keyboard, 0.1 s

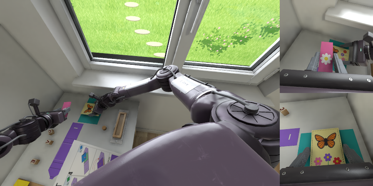R -323 676 358, -72 69 10, 14 0 99, 90. L -402 518 266, -7 67 74, 100 0 10, 36. Base. Camera 1473, 0 81 59, 100 0 0

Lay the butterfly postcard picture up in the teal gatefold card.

R> f5 w1 x1 L> x2
